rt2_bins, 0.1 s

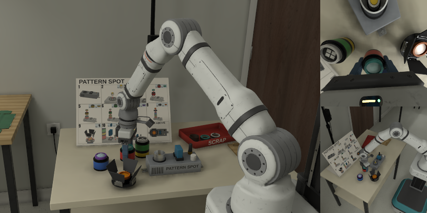R 322 -527 46, 1 -1 -100, 36 93 0, 58. Base. Camera 478 619 666, -22 -91 -34, -97 22 4

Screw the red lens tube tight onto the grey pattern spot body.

0 119 133 140 127 129 170 143 128 128 128
